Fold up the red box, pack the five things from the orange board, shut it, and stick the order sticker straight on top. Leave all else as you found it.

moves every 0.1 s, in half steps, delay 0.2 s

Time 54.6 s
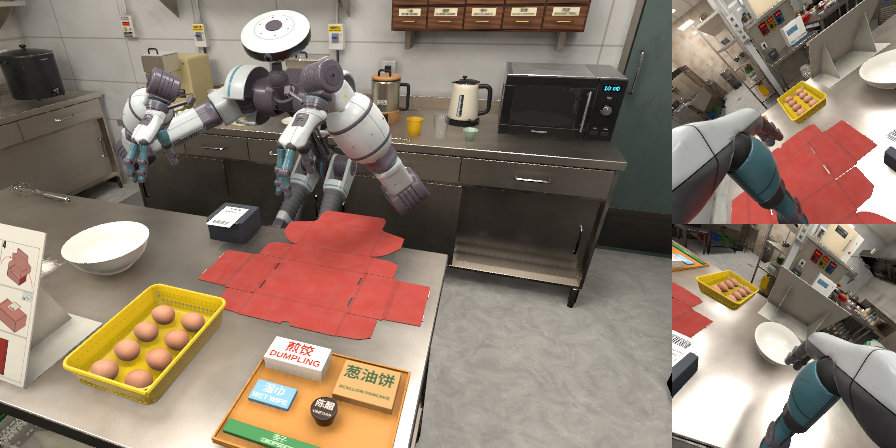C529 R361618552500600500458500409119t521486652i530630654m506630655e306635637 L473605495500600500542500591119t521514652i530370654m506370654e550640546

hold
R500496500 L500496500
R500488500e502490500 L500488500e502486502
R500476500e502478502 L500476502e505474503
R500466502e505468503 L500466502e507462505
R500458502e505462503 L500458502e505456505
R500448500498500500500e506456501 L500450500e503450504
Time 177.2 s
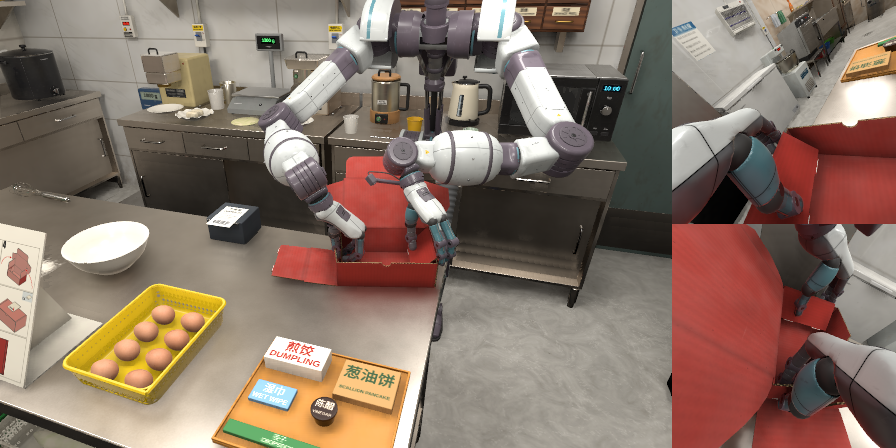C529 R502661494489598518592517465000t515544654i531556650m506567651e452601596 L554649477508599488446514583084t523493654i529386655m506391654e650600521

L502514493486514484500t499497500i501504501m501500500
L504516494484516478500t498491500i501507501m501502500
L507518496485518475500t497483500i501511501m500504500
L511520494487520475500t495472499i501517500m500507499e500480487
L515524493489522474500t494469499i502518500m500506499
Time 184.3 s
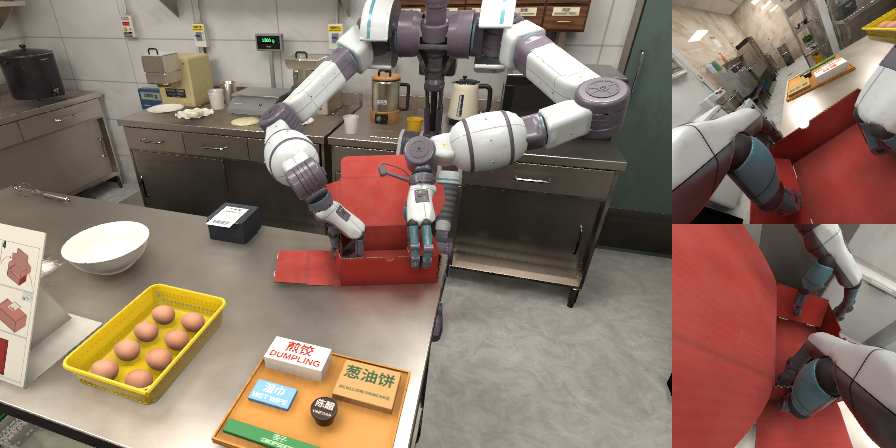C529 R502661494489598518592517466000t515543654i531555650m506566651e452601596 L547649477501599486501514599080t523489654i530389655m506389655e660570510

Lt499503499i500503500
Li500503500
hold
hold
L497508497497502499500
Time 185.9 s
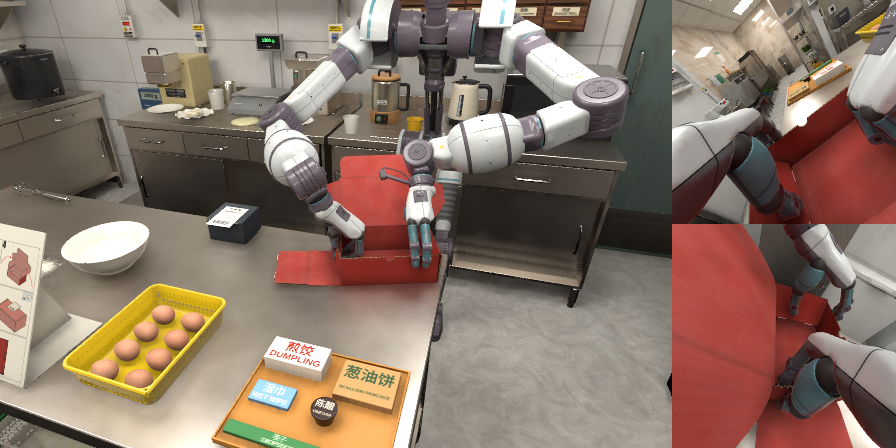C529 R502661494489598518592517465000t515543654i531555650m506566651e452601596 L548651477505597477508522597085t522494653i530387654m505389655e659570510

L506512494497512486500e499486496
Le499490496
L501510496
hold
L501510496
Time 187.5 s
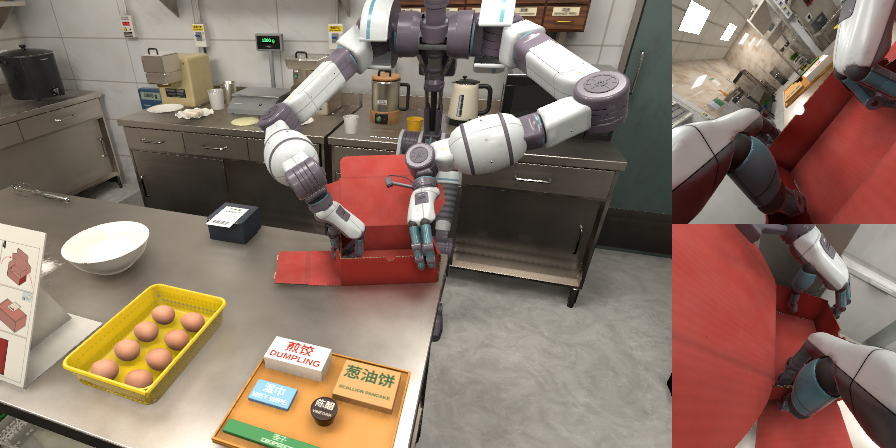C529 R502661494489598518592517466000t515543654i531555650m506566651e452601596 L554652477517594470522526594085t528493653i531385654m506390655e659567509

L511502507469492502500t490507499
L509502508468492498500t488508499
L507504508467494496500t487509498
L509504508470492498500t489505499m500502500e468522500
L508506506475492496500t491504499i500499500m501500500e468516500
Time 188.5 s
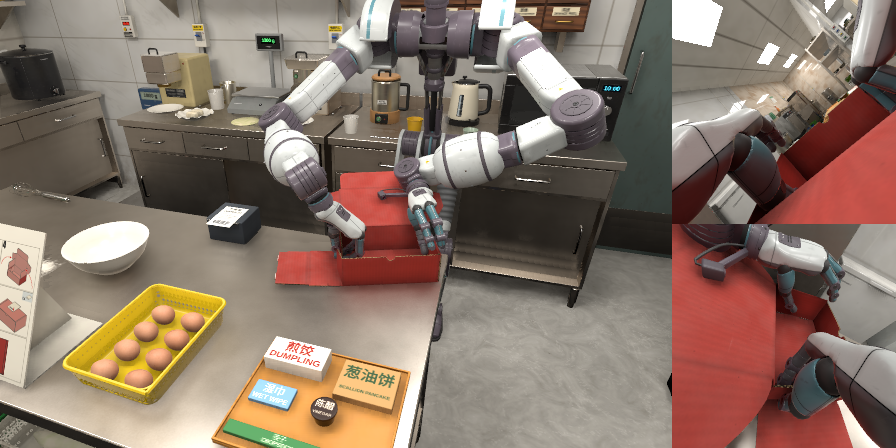C529 R502661494489598517592517466000t515543654i531555650m506566651e452601596 L557647481521574436503565576083t530491654i530388655m506387655e649578510

L508506497490492495500t495485497i500511498m500510499e541628573
L513508496487490494500t494519500i500493500m500499501e529606566
L511508496485490494500t493527500i500489500e510576549
Lt489530500e501542527
Lt488525498m500498500
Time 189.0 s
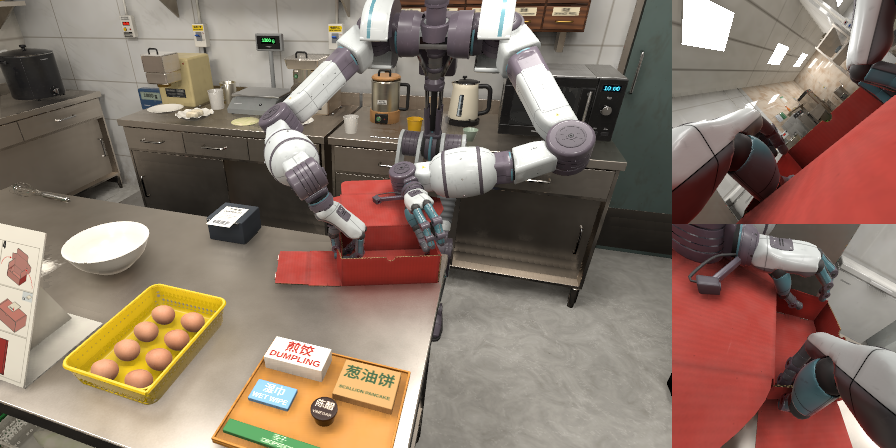C529 R502661494489598517592517465000t515543654i531555650m506566651e452601596 L557647482527569433499570572048t529470652i529405655m506400654e654602523

Lt487519498
Lt486514497
L505514496t489507499i500501500m500501500
L505514496500508494500t493499500i500502500e516502505
L505516496504514494500t494496500i500503500m500503500e532502508
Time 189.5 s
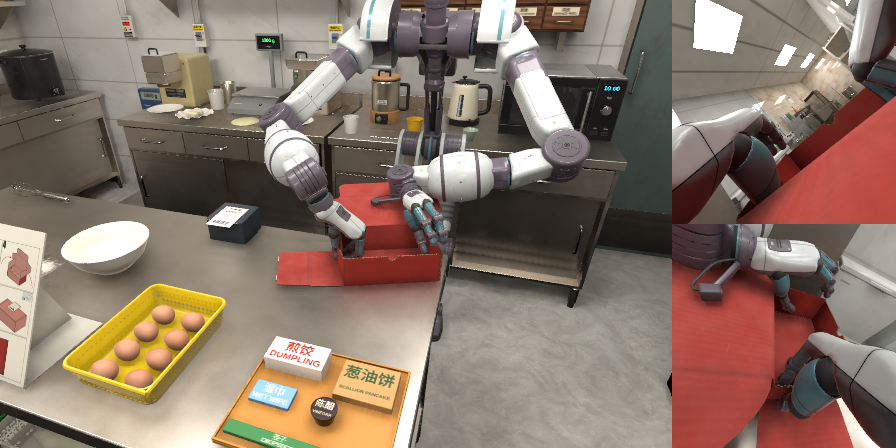C529 R502661494489598517592517465000t515543653i531555650m506566651e452601596 L558647482528567431496572569081t527495653i530394655m506395655e654607526

L508516497504518494500t494493500
L508516497505522496500t494499500
L505514496503524497500t494489499i500509499m500505499
L505512496503522497500t494479498i500516498m500509498
L503510497501516497500t495471496i500520497m500511498
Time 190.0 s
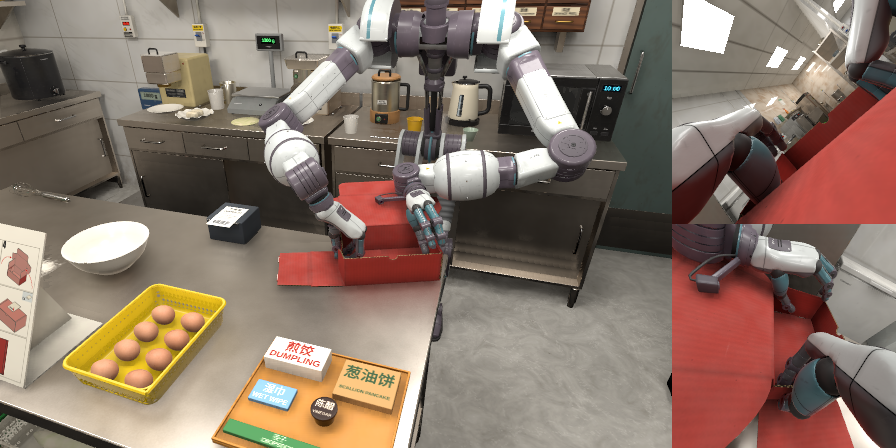C529 R502661494489598517592516466000t515543653i531555650m506567651e452601595 L558648482523570433502569573073t529490654i530397655m506397655e659607527

Lt491501500i500494501m500500501
Lt489511501
L504510492t488518501m501499501
Lt487516500
Lt486515499
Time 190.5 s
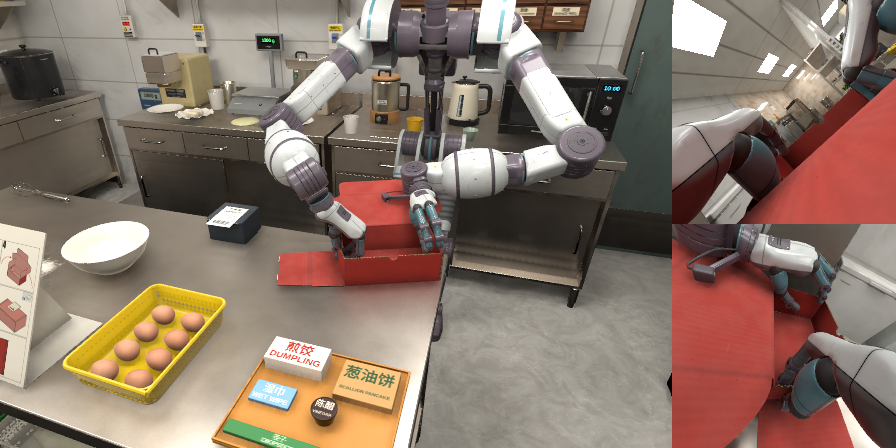C529 R503661494489598517592516466000t515544653i531555650m506567651e452601595 L557648483517571432509568573053t529475653i530404655m505400655e664605527

Lt485515498m500500499
Lt484515498
L508516497503504495500t483515498
L508524499507504496500t483515497
L511530501514504497500t482516497
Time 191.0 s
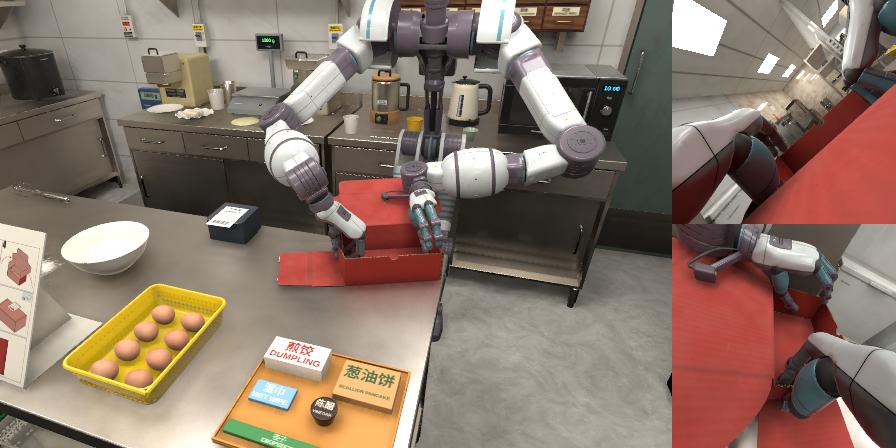C529 R503661494489598517593516466000t515544653i531555650m506567651e452601595 L557648482516572432508568573062t526481654i530399655m506400654e664605527

L513536500516504499500t482516497
L515540499518504496500t490509499i500501500m500501501
L514540497t495499499i500504499m500504501e520494502
L515538495511506496500t496498500
Lt496499500
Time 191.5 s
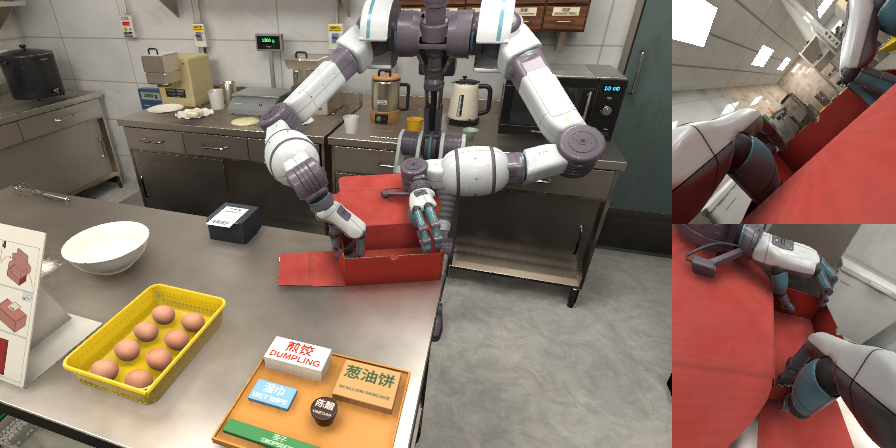C529 R503661494489598517593516466000t515544653i531555650m506567651e453601595 L557650483516577438508562578067t525483654i530400655m506391653e664605528

L513534494
hold
Lt494501499
hold
L512534492506502498500
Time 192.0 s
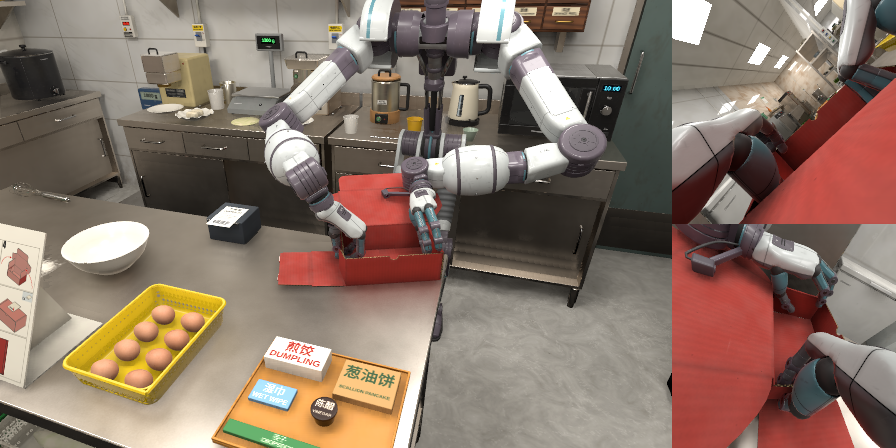C529 R503661494489598517593516466000t515544653i531555650m506567651e453601595 L557650484517578439509560579064t528480654i530403654m506388653e664604527

L513540494506498498500
L513544496504496501500
hold
L513542494506498498500t494504500i500499501
L513542494t495505500
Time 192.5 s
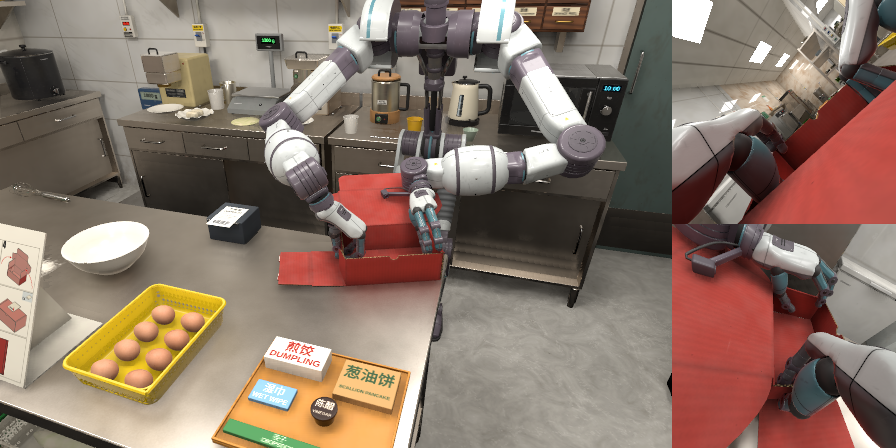C529 R503661494489598517593516466000t515544653i531555650m506567651e453601595 L557650484517578440507560580063t527478653i530403654m507386652e664605528

Lt494506500i500498501
L508540493506494498500i500499500m499511502
L502534493506482498500t494507500i500498500
L496528493506472498500t495509500i500496500m498510502
L489522493508466499500t496510500m498511502e434528503
L485514494506468500500t498509500m498513502e436540515
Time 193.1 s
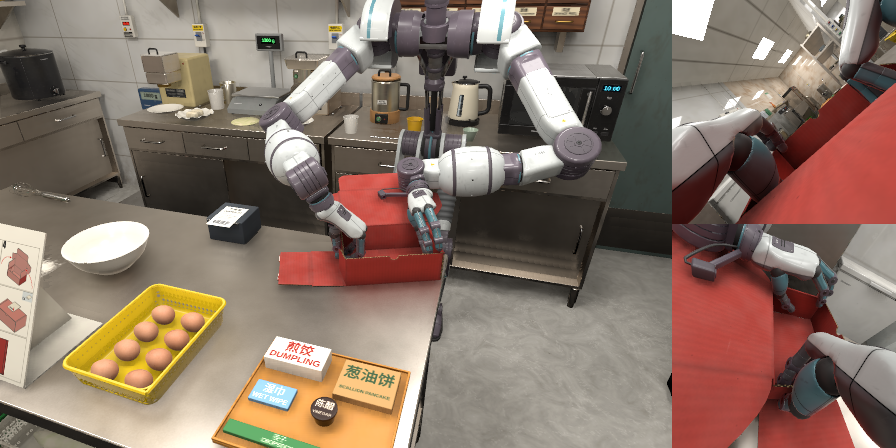C529 R503661494489598517592516466000t515544653i531555650m506567651e453601595 L557651484520578440504560580064t525478654i530401655m508385653e661607528

L487502494502474499500t499507499m497516501e453572550
L496494495499482498500t500498499i500501499m498503500e474590572
L500486494497486499500t501492499i500504499e481572563
L500486494495490497500t501493500i500503500e484542541
L496492493t500503500i500498500m500507500e487516519
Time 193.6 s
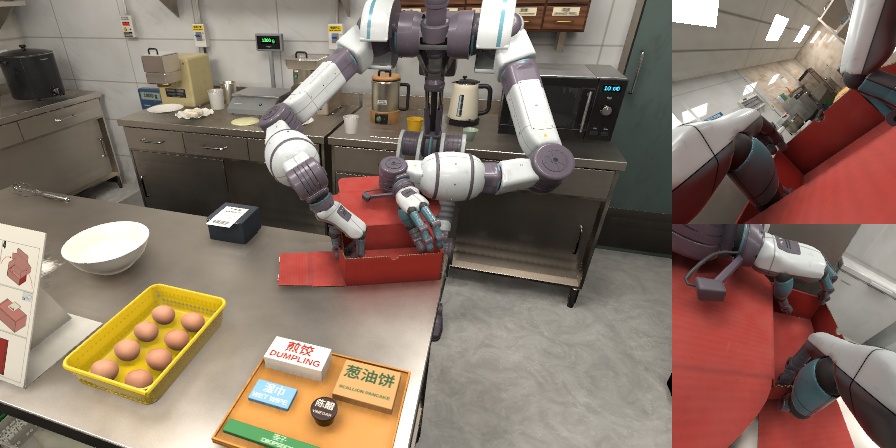C529 R503661494489598517593516466000t515544653i531555650m506567651e452601595 L555649484533578447487560579072t521487653i530398654m506391655e650620535

hold
hold
Lt500502500
hold
hold
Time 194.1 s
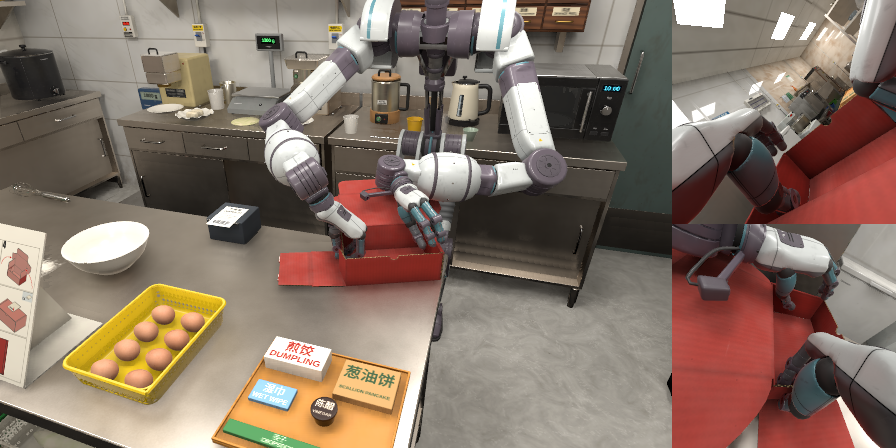C529 R503661494489598517593516466000t515544653i531555650m506567651e452601596 L555646484535576446484562577070t521487653i530397654m506396655e647625540

L496512493
L496514493
hold
L496510495
hold
L496508495
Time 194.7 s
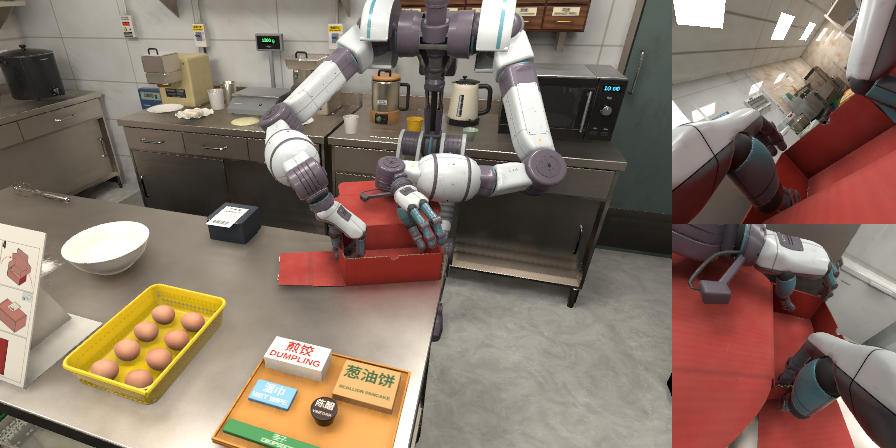C529 R503661494489598517593516466000t515544653i531555650m506567651e452601596 L555647484535576446485562577070t521487653i530397654m506396655e647625540

L496504495505500503500
R493542504 L497492497516502511500e507524527
R496536506 L497482499527504518500e508544550
R497532505 L500480500532506521500e502552561
R498530507 L501480497534506520500e496542552
L504482494534506518500e496524531
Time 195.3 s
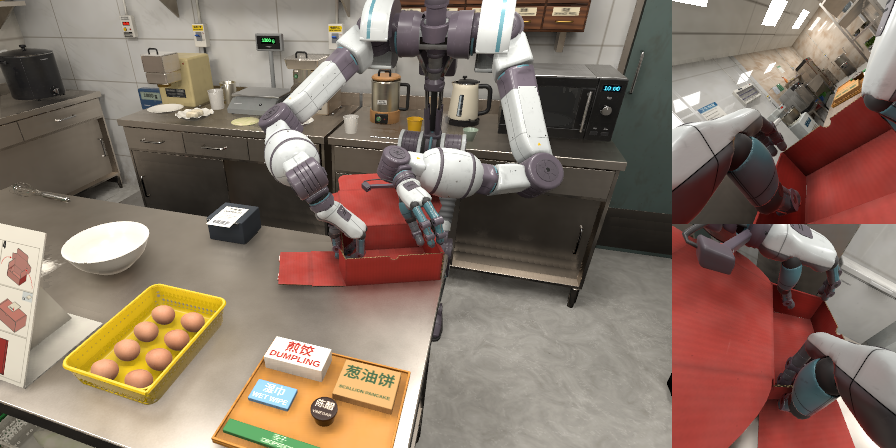C529 R503661494489598518592517466000t515544653i531555650m506567651e452601596 L555644484527586456481550585070t521487653i530397654m506396655e648629545

L504482494535508516500
L504484494534508514500
L503486495532512512500t500497500i500503500m500502500
L502490499525522511500t500493500i500507500m500506500
L505494503517530507500t500490500i500510500m500509500
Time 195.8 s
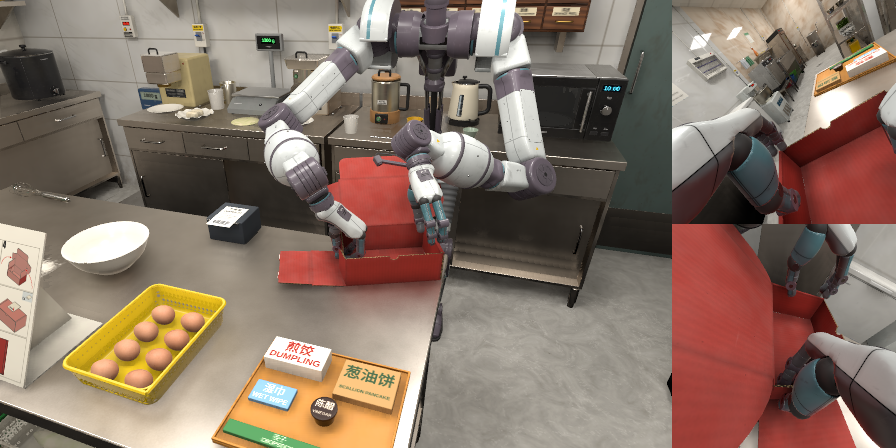C529 R503661494489598518592517465000t515544653i531555650m506567651e452601596 L555640485512597480481522596070t521487653i530397654m506396655e647635552

L506498506508536504500t500489500i500511500m500511500
L504500507503538503500t500490500i500510500m500511500
L506502506503540501500t500498500i500502500m500501500e564484502
L506502506501540504500t500503500i500499500m500501500e565480499
L506502506501540504500t500501500i500501500m500502500
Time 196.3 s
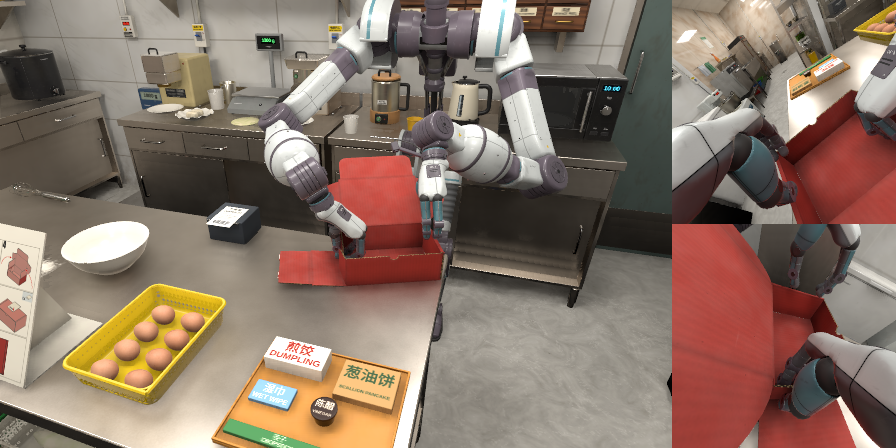C529 R503661494489598518592517465000t515544653i531555650m506567651e452601596 L556637487504600491510508599043t521474653i530411654m506410655e655633552

L504502507501540504500t500497500i500503500m500505500
L504500505503540501500t500495500
L504502507503540501500t500498500i501500500m500501500
L506502506503540503500t501489498i500507499m500504499
L506502506501540504500t500499500i500501500m500501500
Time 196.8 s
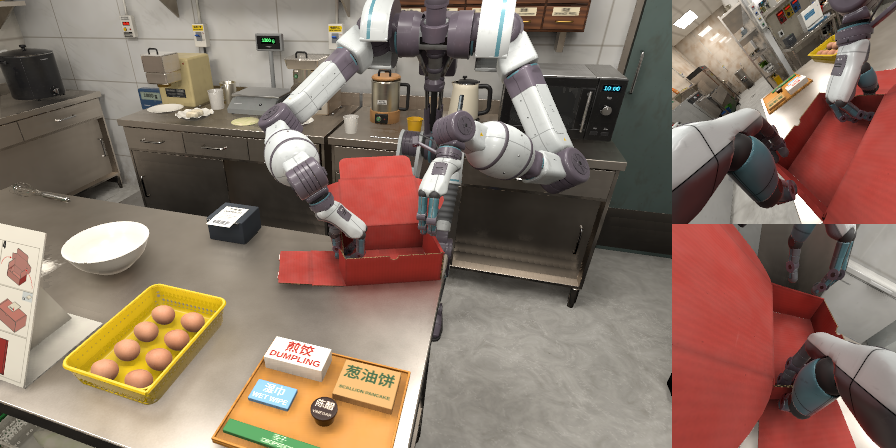C529 R503661494489598518592517465000t515544653i531555650m506567651e452601596 L557636489500600491544508589040t521473653i530413654m506413655e670628551

L506502504501540504500t500497500i500501500m500501500
L506504504503540503500t499503501i500497501m500498500
L506502504503540503500
L506502504503538503500m500499500
L504506505503538501500t500501500
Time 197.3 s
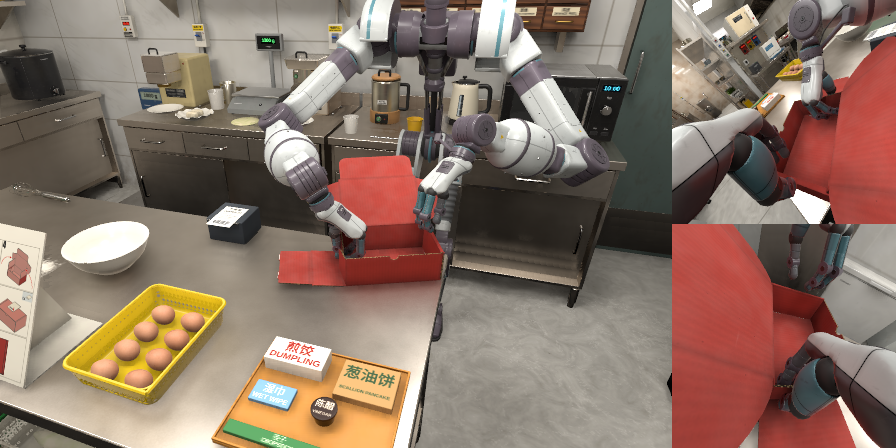C529 R503661494489598518592517465000t515544653i531555650m506567651e452601596 L559635492495600493572508569036t521470653i530414654m506414654e682621551

L503510503503540501500
L503512501503540501500
L501514502503540501500
L501514502502540499500
L501514502502540499500
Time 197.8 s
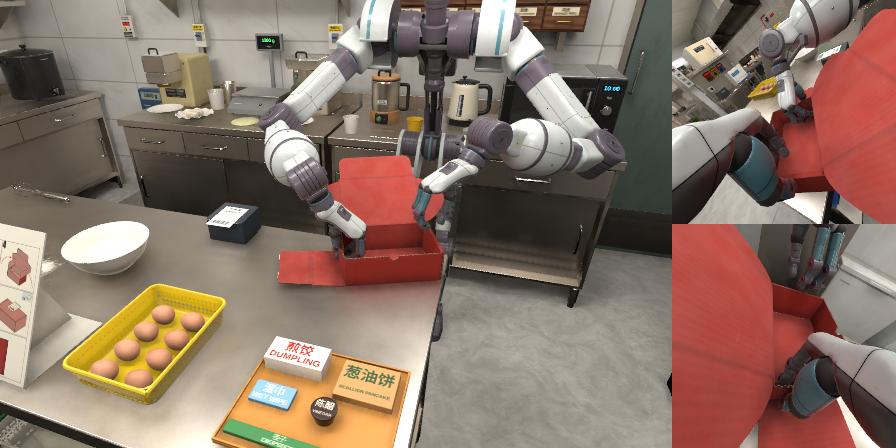C529 R503661494489598518592517465000t515544653i531555650m506567651e452601596 L560636494492600496591509540037t521471653i530413655m506413654e689614548

L503514501502540499500
L501514502502536499500
hold
L499508496502506499500
L499504496
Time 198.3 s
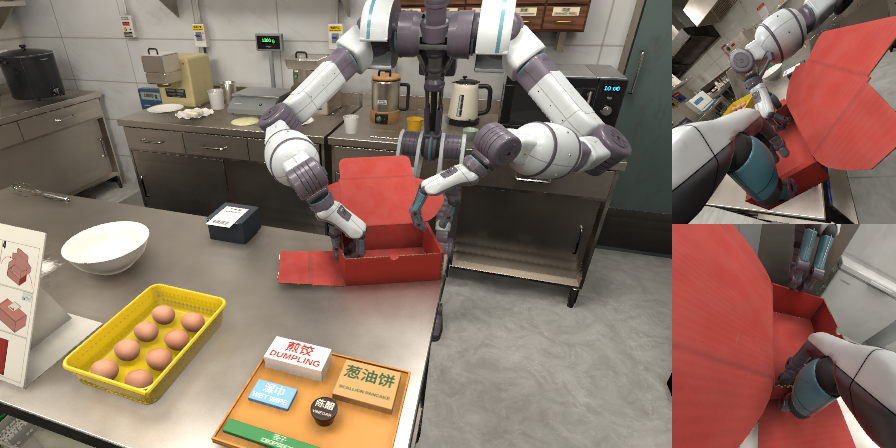C529 R503661494489598518592517465000t515544653i531555650m506567651e452601596 L560638495491600499599509508037t521471653i530413655m506413654e690610544

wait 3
L499502498
L499498498
hold
L499502498
L499504498
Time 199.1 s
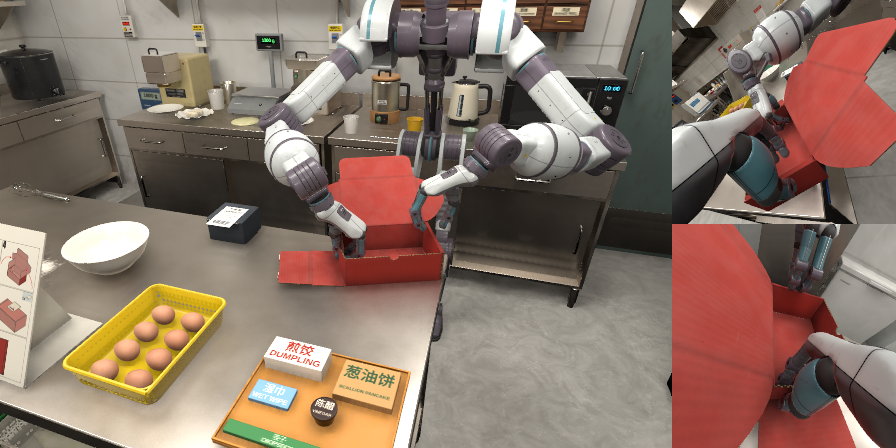C529 R503661494489598518592517465000t515544653i531555650m506567651e452601596 L561638496492600499599508507037t521471653i530413655m506413654e690610544

hold
L499508496t500498500i500504500m500503500
L499526496500502500500t500494500i500506500m500506500
L498542494t500495500i500506500m500505500
L496548495t500496500i500506500m500505500
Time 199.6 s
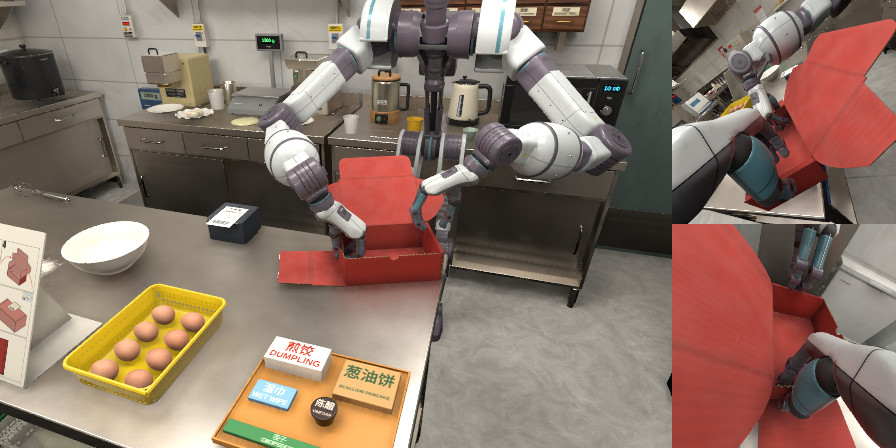C529 R503661494489598518592517465000t515544653i531555650m506567651e452601596 L561638496492600499599508507036t521470653i530414655m506414654e690610544

L496548495t500497500i500505500m500505500
L497548497t500497500
L499542496t500496500
L499524496t500498500i500502500
Lt500501500i500500499
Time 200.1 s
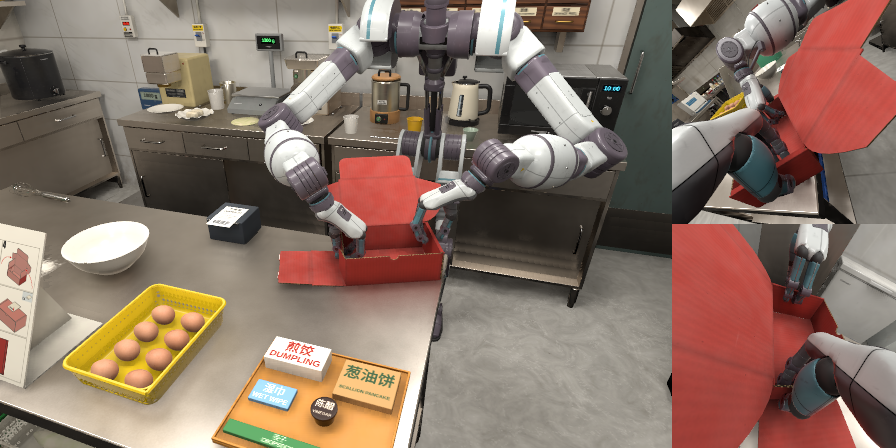C529 R503661494489598518592517465000t515544653i531555650m506567651e452601596 L560649495492600499599508506021t522464653i530423655m506422654e689613547

Lt500499500i500499500
Lt500498500i500503500m500503500
Lt500495500m500505500
Lt500495500i500505500
Lt500496500i500506500m500505500
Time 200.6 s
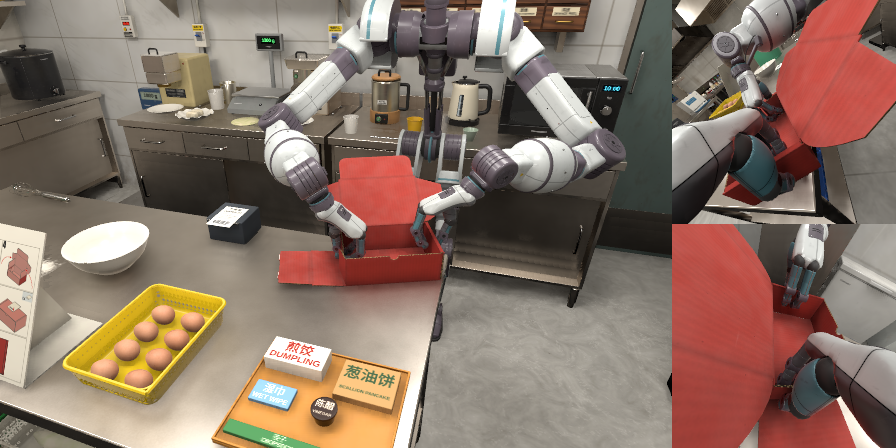C529 R503661494489598518592517465000t515544653i531555650m506567651e452601596 L560652495491600499599509506018t522462653i530423655m506423654e689614547

Lt500496500i500503500m500501500
Lt500496500i500500499m500499500
Lt499496500
Lt500493498i500509498m500504499
Lt502483494i499517495m500509497
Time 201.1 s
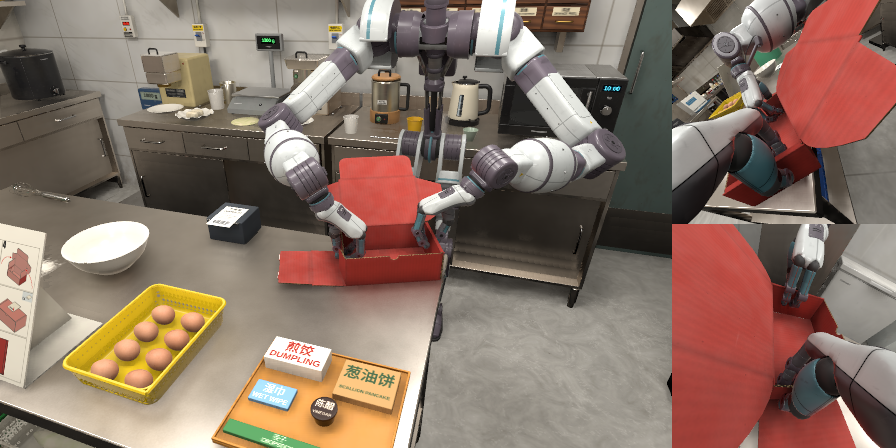C529 R503661494489598518592517465000t515544653i531555650m506567651e452601596 L560652495491600499599509506008t522456653i530428655m506427655e689614547

Lt503474489i499523492m501512495
Li499521491
Lt503473489i499521492m501510496
hold
Li500521491
hold
R499526504
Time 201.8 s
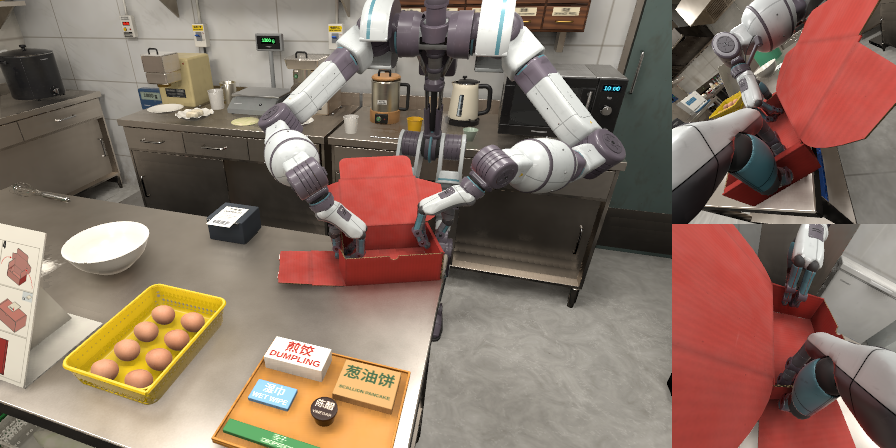C529 R503661494489598518592517465000t515544653i531555650m506567651e452601596 L560652495491600499599509506004t521454653i528430655m506430655e689614547

R501516504
R501510502 L500504494502502499500
L499504484500508500500
L497504473500512500500
R500512500 L497504467500516500500
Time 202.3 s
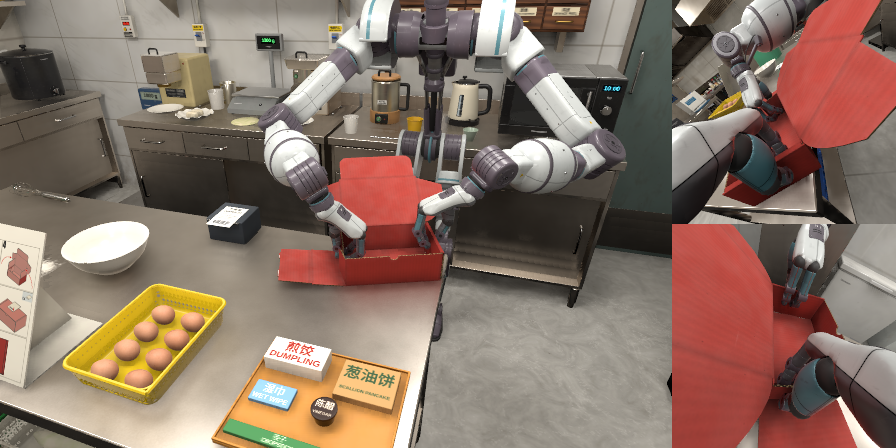C529 R503661494489598518592517465000t515544653i531556650m506567652e452601596 L560652494491600500599509506004t522454653i530431655m506430654e689614547

R499512498 L495504461502518499500
R497512499 L492504456502520499500
R497512499 L489504455500520500500
L489504455500522500500
R497510499i498490495 L487504456500522500500
